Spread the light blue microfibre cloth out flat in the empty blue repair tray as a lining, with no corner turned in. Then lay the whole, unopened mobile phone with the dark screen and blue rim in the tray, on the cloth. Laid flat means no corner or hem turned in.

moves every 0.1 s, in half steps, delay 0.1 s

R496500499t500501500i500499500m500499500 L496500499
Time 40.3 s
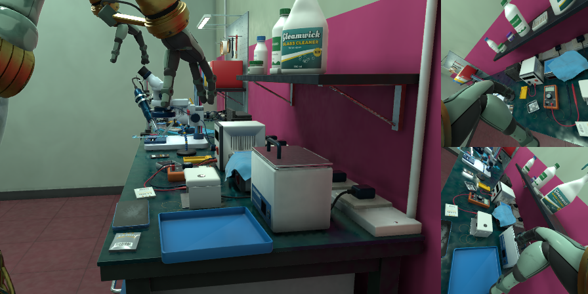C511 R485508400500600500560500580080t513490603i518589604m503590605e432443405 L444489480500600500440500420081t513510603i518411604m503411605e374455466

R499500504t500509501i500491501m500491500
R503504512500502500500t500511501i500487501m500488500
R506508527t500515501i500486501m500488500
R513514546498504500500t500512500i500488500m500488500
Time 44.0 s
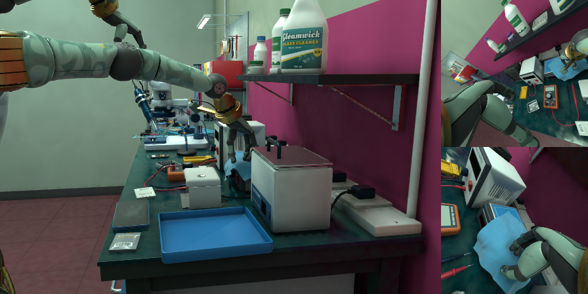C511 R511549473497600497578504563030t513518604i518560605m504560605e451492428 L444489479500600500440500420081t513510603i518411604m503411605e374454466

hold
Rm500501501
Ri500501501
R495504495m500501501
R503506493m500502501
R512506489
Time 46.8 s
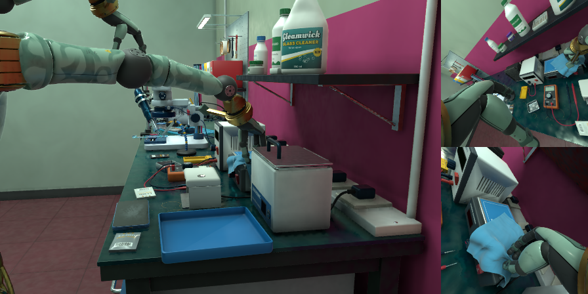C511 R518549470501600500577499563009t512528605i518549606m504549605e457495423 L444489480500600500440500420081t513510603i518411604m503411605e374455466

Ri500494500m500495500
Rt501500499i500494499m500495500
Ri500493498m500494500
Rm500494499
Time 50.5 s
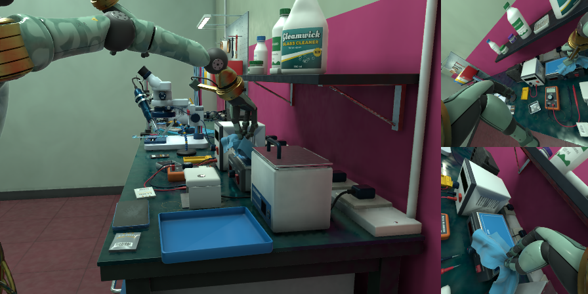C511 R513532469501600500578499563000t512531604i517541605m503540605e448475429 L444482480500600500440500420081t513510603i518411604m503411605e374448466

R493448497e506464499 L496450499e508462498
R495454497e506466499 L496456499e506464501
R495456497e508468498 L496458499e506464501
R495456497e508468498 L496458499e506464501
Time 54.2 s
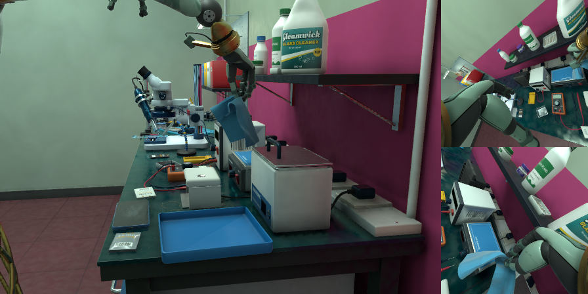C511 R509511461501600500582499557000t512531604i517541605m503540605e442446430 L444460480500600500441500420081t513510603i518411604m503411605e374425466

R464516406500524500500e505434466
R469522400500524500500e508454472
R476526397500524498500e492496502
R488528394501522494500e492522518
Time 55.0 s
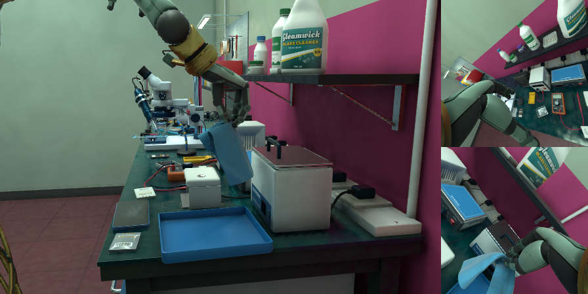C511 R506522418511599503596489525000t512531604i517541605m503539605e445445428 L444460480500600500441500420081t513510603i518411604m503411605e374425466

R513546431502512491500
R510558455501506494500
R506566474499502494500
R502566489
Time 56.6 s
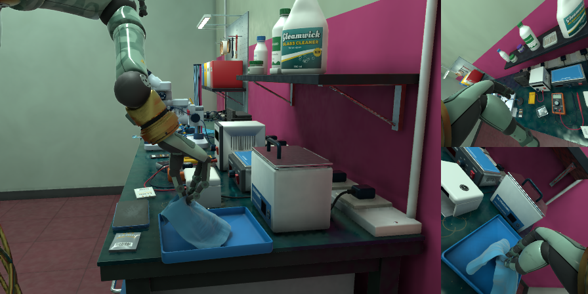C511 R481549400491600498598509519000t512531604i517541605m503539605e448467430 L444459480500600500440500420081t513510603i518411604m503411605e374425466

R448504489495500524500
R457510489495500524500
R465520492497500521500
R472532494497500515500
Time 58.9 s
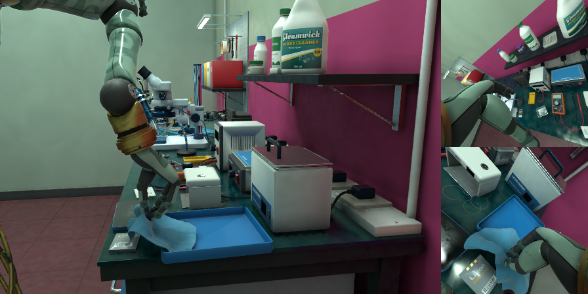C511 R469555397472596497596528509000t512531604i517541605m503539605e450467429 L444460480500600500440500420081t513510603i518411604m503411605e374425466

R512450489501532485500e489452507
R515454486499532486500t501510497
R519462483497534488500
R519470483495534489500
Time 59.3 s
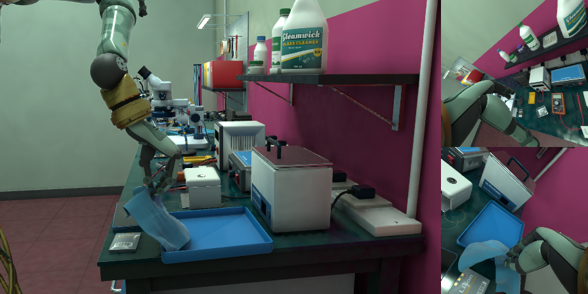C511 R473543395484599502597516483000t512531604i517541605m503539605e447456430 L444459480500600500440500420081t513510603i518411604m503411605e374425466

R521474485495534489500
R523474484496534491500
R527474482496534491500
R526478480496534491500
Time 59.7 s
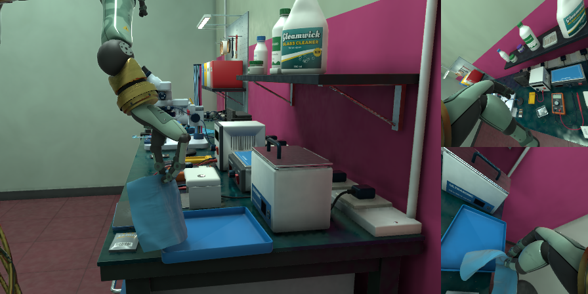C511 R478537392491600503591509460000t512531604i517541605m503539605e446450429 L444460480500600500440500420081t513510603i518411604m503411605e374425466

R524482480496534491500
R524484480496534491500
R524486480496534493500
R524490480497536497500
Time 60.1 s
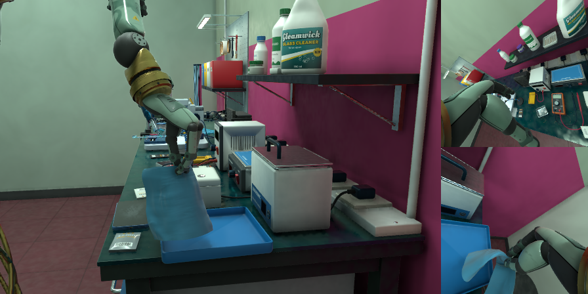C511 R485533387499600501576501435000t512531604i517541605m503539605e448446427 L444459480500600500440500420081t513510603i518411604m503411605e374425466

R522494479498536498500
R522496479500536500500
R522498479500536500500
R519500477500534498500
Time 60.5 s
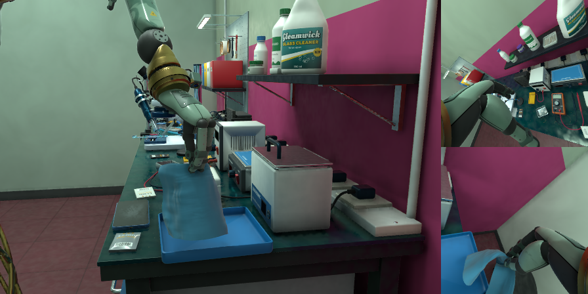C511 R490532383500600500558500418000t512531604i517541605m503539605e451445424 L444460480500600500440500420081t513510603i518411604m503411605e374425466

R519500477500534498500
R520500479500534500500
R516500482500530500500
R513502485500524498500
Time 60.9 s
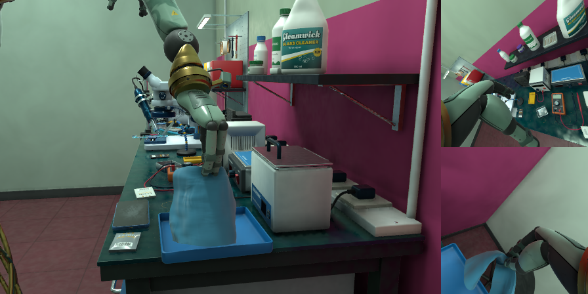C511 R496532378500600500531500405000t513531604i517541605m503539605e458447419 L444459480500600500440500420081t513510603i518411604m503411605e374425466

R508500488500518498500
R502500491500510500500
R499500496500504500500
hold
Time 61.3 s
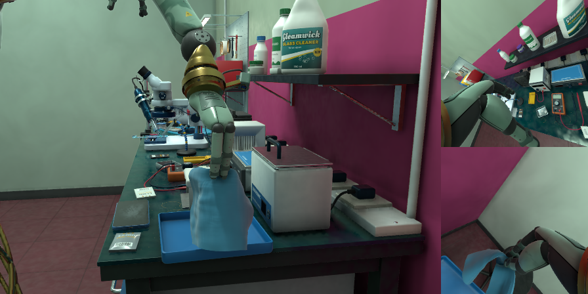C511 R498532376500600500520500402000t513531604i517541605m503539605e460448418 L444459480500600500440500420081t513510603i518411604m503411605e374425466

hold
hold
hold
hold
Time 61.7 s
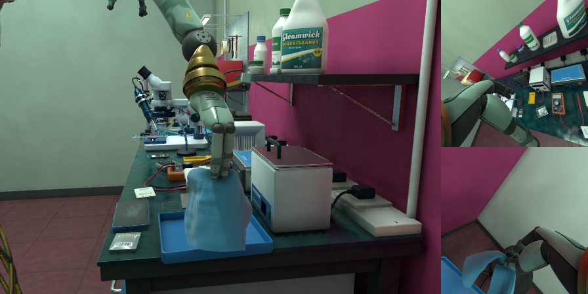C511 R498532376500600500520500402000t513531604i517541605m503539605e460448418 L444459480500600500440500420081t513510603i518411604m503411605e374425466

hold
hold
hold
hold
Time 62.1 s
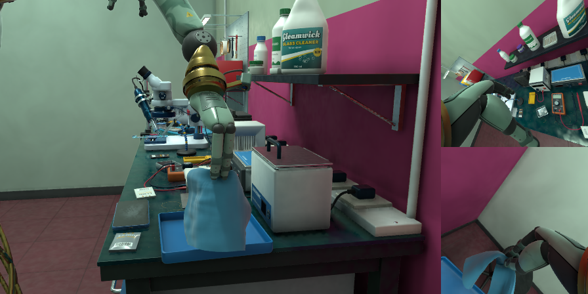C511 R498532376500600500520500402000t513531604i517541605m503539605e460448418 L444459480500600500440500420081t513510603i518411604m503411605e374425466

hold
hold
hold
hold
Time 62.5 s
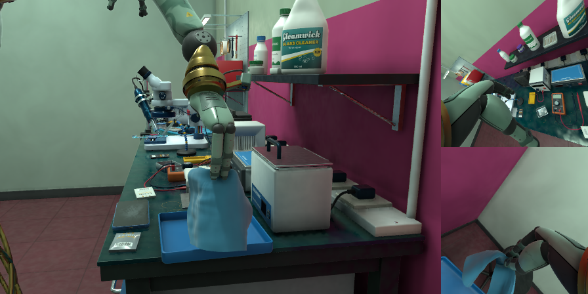C511 R498532376500600500520500402000t513531604i517541605m503539605e460448418 L444459480500600500440500420081t513510603i518411604m503411605e374425466

hold
hold
hold
hold
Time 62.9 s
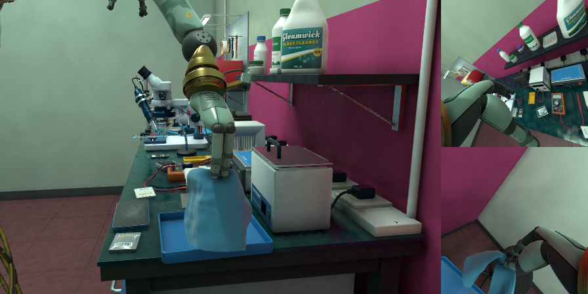C511 R498532376500600500520500402000t513531604i517541605m503539605e460448418 L444459480500600500440500420081t513510603i518411604m503411605e374425466

hold
hold
hold
hold
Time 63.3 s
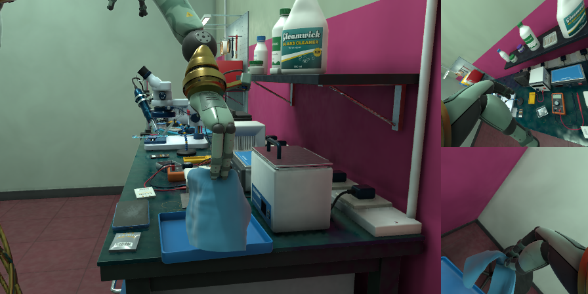C511 R498532376500600500520500402000t513531604i517541605m503539605e460448418 L444459480500600500440500420081t513510603i518411604m503411605e374425466

hold
hold
R503504497
R513514495
R524528490
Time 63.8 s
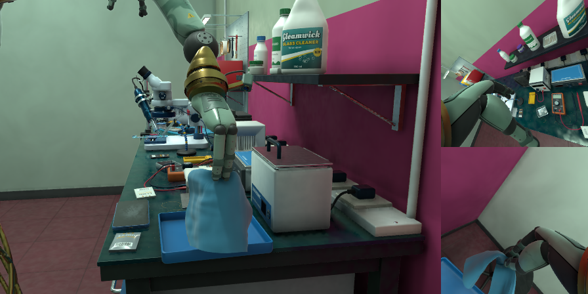C511 R500534375500600500520500402000t513531604i517541605m503539605e461450417 L444459480500600500440500420081t513510603i518411604m503411605e374425466

R532538488
R527548492
R516554498
R502550510
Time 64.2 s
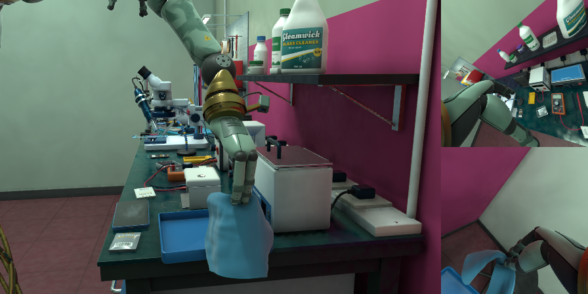C511 R506543374499600500519500402000t513531604i517541605m503539605e465458414 L444460480500600500440500420081t513510603i518411604m503411605e374425466

R489542523e497538505
R481532535
R478524540
R477518542
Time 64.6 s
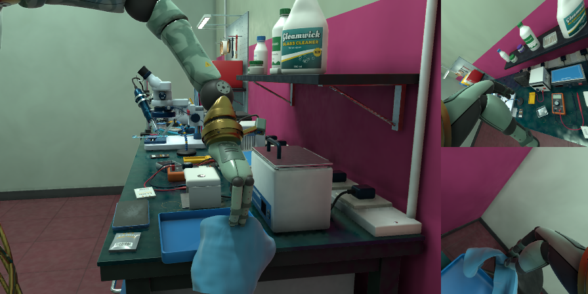C511 R504553381500600500520500402000t513531604i517541605m503539605e463467417 L444459480500600500441500420081t513510603i518411604m503411605e373425466

R477514544
R475510545
R475508545
R475506545
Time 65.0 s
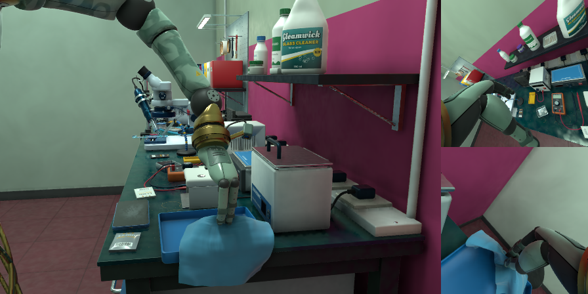C511 R500555390500600500520500402000t513531604i517541605m503539605e459469421 L444460480500600500440500420081t513510603i518411604m503411605e374425466

R476504547
R476500547
R478498546
R480498548
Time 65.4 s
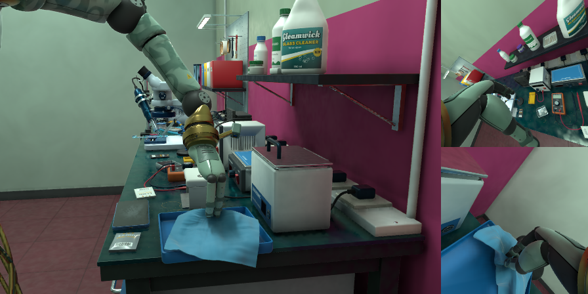C511 R495556400500600500520500402000t513531604i517541605m503539605e454470426 L444459480500600500441500420081t513510603i518411604m503411605e374425466

R480496548
R482494545502500502500
R484492545507500503500
R486490544515500503500
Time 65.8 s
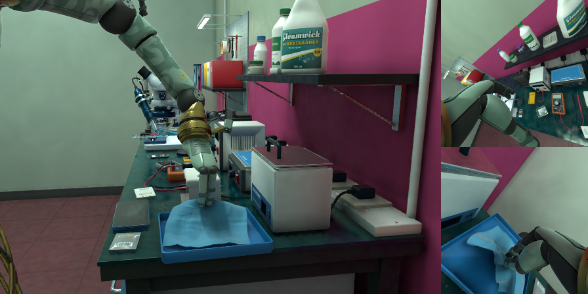C511 R491555411499600501520501402000t513531604i517541605m503539605e449470429 L444460480500600500441500420081t513510603i518411604m503411605e374425466

R488490544523500503500
R489494540524500505500
R491500533522500505500
R492512528517500502500
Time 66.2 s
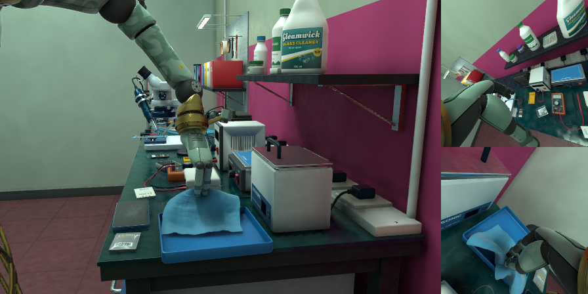C511 R489554421496599516519517403000t513531604i517541605m503539605e449465429 L444459480500600500440500420081t513510603i518411604m503411605e374425466

R491524525513500501500
R491526516
R494520510504500501500
R497510505
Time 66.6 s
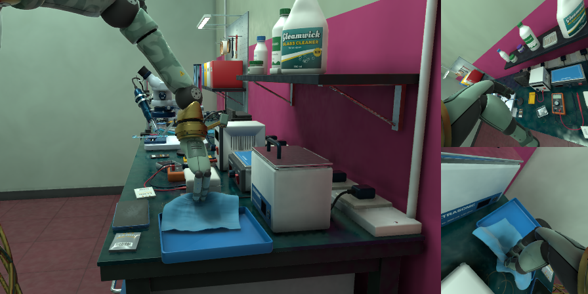C511 R488559427495597524519525405000t513531604i517541605m503540605e451468428 L444460480500600500440500420081t513510603i518411604m503411605e374425466

R496502499502500500500
hold
hold
hold
hold
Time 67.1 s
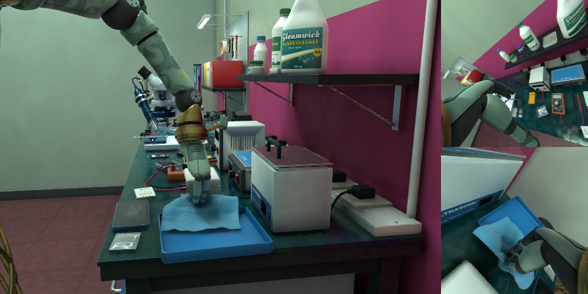C511 R488560427495597525519526405000t513531604i517541605m503540605e451468428 L444459480500600500440500420081t513510603i518411604m503411605e374425466

R499490504502500500500
R498482511504500501500
R498480517509500502500
R497484521511500502500
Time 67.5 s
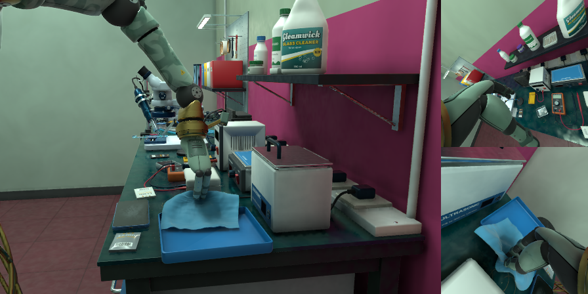C511 R488557429494596529519529406000t513531604i517541605m503540605e451465428 L444460480500600500440500420081t513510603i518411604m503411605e374425466

R498502517509500502500
R498518511506500501500
R497524505
R496520499
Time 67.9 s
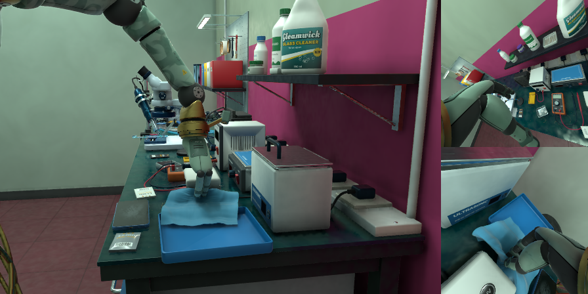C511 R489559432493594533519534408000t513531604i517541605m503540605e452466427 L444459480500600500440500420081t513510603i518411604m503411605e374425466

R497512497
hold
hold
hold
R496498499
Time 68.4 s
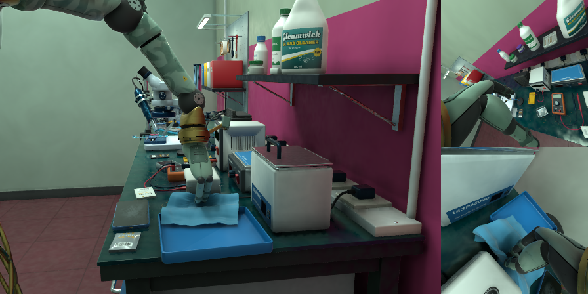C511 R489561432493594533519534408000t513531604i517541605m503540605e452469427 L444459480500600500440500420081t513510603i518411604m503411605e374425466

hold
R496496499
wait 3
R496496493498498500500
R498494484496496499500
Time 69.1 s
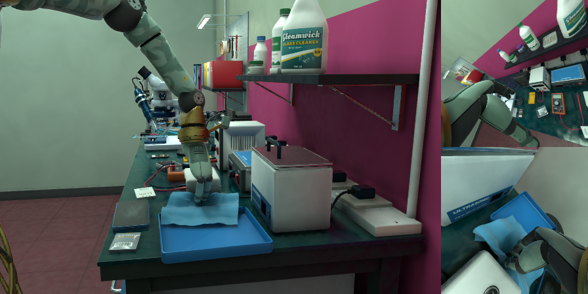C511 R489561433493594533519534408000t513531604i517541605m503540605e452469427 L444459480500600500440500420081t513510603i518411604m503411605e374425466

R503494477491496496500
R503494470487494497500
R505496466483492496500
R505498466480492494500
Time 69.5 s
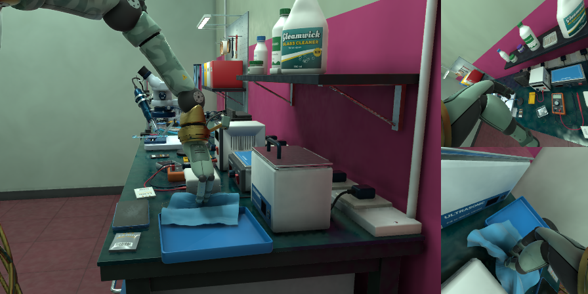C511 R490560428493596527523528407000t513531604i517541605m503540605e452469428 L444459480500600500440500420081t513510603i518411604m503411605e374425466

R505502466480492494500
R503506467480492494500
R501510469478494493500
R500514471480496492500
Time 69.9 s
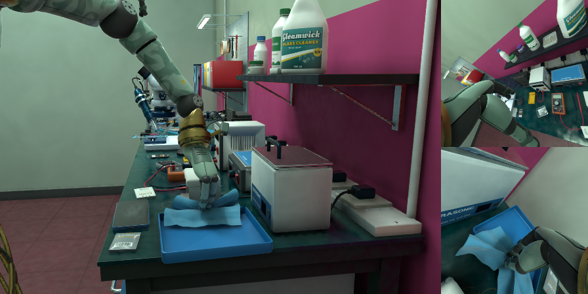C511 R491561420496599512529512405000t513531604i517541605m503540605e449473429 L444459480500600500440500420081t513510603i518411604m503411605e374425466

R500514471487498495500
R500510473493500497500
R500504475496500499500
R501502479
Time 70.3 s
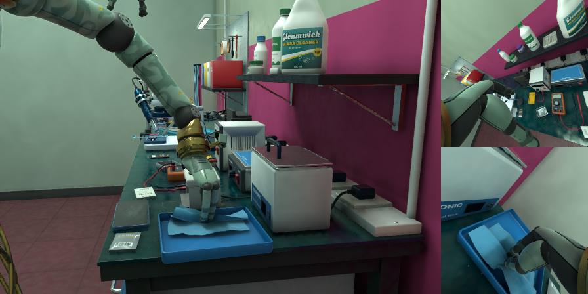C511 R492564414500600501531501405000t513531604i517541605m503539605e448478428 L444459480500600500440500420081t513510603i518411604m503411605e374425466

R499500488
R497498495
hold
hold
